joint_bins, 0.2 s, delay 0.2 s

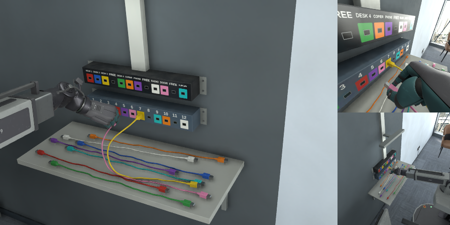R joints -9 81 70 -42 -52 112, 736 24 143, 53 18 -83, 30 -95 -1, 0, tips 18 44 121, 15 68 123, 7 32 70, -8 29 63, -17 31 56. Torso joints 688. Base. Camera -254 -810 820, 76 45 -46, 49 -87 -5

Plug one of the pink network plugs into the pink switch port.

129 126 120 152 145 91 0 129 133 125 129 122 125 128 128 128 128 128 128 128 128 128 128 128 128 128
